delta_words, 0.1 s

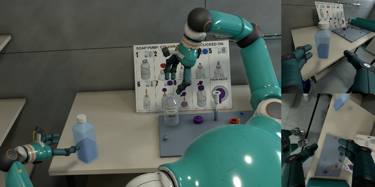R 64 623 1204, -33 93 16, -31 -27 91, 53, tips 0 -36 145, 12 35 146, -12 35 146. L -322 822 1186, 58 32 75, 79 1 -61, 84, tips 0 51 146, 12 -50 147, -12 -50 147. Base. Camera 1768, -4 48 88, 100 7 0

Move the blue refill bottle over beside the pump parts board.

R right 0 open 1t500500500i500500500m500500500 L left 6 down 15 away 18 tipnear 1 ccw 1 open 2t500505499i500495499m500495499 B500500500
